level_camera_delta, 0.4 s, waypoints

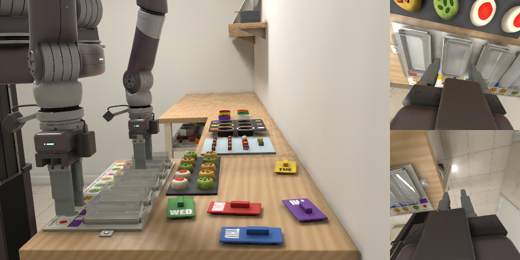R -210 221 600, 0 100 0, -9 0 -100, 28. L -153 278 1060, 1 100 0, -10 0 -100, 69. Base. Camera 330, -1 18 98, 100 4 0

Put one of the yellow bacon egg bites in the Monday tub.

R500500500 L519464515500517500500 B500500500
